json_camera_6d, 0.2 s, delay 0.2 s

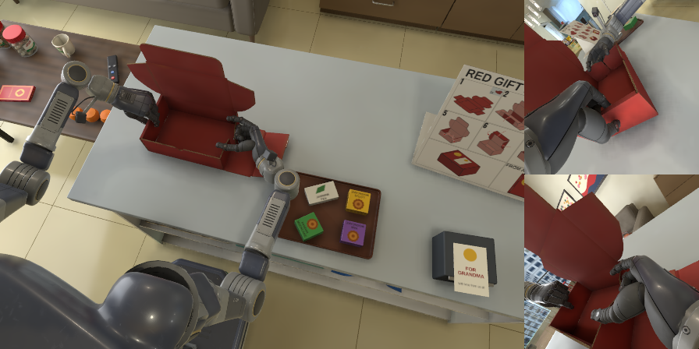R -102 -118 1012, -95 -18 27, 28 -89 37, 50, tips 23 3 125, 21 94 126, 6 44 73, -10 41 65, -21 40 58. L -325 -152 1059, 26 39 88, -94 -9 32, 0, tips 16 -35 122, 17 -54 123, 7 -46 61, -10 -43 56, -22 -42 51. Base. Camera 952, -4 -39 -92
{"right": {"position": [-0.102, -0.118, 1.012], "rotation": [-0.168, -0.421, -0.891, 0.276, -0.888, 0.367], "gripper": 0.050, "thumb": [0.023, 0.003, 0.125], "index": [0.021, 0.094, 0.126], "middle": [0.006, 0.044, 0.073], "ring": [-0.010, 0.041, 0.065], "little": [-0.021, 0.040, 0.058]}, "left": {"position": [-0.325, -0.152, 1.059], "rotation": [-0.199, 0.918, -0.342, -0.944, -0.086, 0.318], "gripper": 0.000, "thumb": [0.016, -0.035, 0.122], "index": [0.017, -0.054, 0.123], "middle": [0.007, -0.046, 0.061], "ring": [-0.010, -0.043, 0.056], "little": [-0.022, -0.042, 0.051]}, "base": [0.000, 0.000, 0.000]}

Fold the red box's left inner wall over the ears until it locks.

{"right": {"position": [-0.103, -0.120, 1.010], "rotation": [-0.161, -0.437, -0.885, 0.277, -0.881, 0.385], "gripper": 0.056, "thumb": [0.015, -0.002, 0.124], "index": [0.019, 0.096, 0.126], "middle": [0.006, 0.044, 0.074], "ring": [-0.010, 0.041, 0.066], "little": [-0.021, 0.039, 0.059]}, "left": {"position": [-0.322, -0.144, 1.074], "rotation": [-0.201, 0.906, -0.372, -0.947, -0.082, 0.312], "gripper": 0.000, "thumb": [0.018, -0.052, 0.117], "index": [0.019, -0.042, 0.117], "middle": [0.007, -0.045, 0.063], "ring": [-0.010, -0.042, 0.056], "little": [-0.022, -0.042, 0.051]}, "base": [0.000, 0.000, 0.000]}
